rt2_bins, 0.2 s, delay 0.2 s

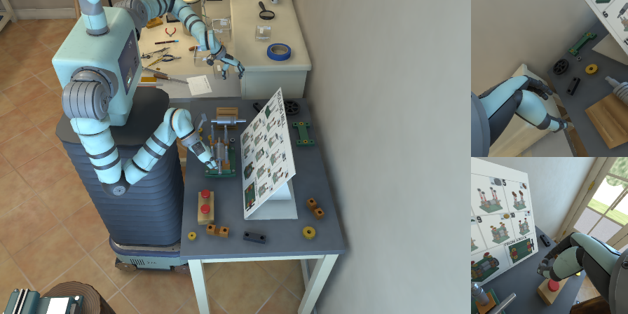R 362 -193 171, 39 17 -91, 42 -91 1, 7, tips 13 25 104, 13 51 106, 6 38 53. L 396 311 171, 0 0 -100, -98 -17 0, 55, tips 13 -5 105, 18 -73 106, 3 -72 105. Base. Camera 469 -977 1113, -3 66 -75, 100 5 0

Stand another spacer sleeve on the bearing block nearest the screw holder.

0 123 151 132 132 125 127 255 128 127 128 128 128 128 128 128 128 128 128 128 128 128 128 82 128 128 128 128 128 128 128 128 128 128 128 128
